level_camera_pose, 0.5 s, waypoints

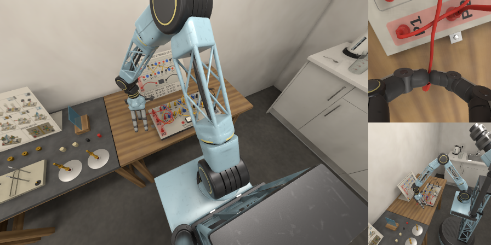R -269 729 548, 6 100 -5, 10 -6 -99, 0, tips 0 -12 159, 30 123 159, 0 7 162, -30 122 159. Base. Camera 790, 0 83 56, 100 0 0
R433682387506600495510494401000t500500500i500500500m500500500r500500500 B500500500

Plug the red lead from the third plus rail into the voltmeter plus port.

R433678387507600494510493401000t500512492i500485511m500480486r500486511
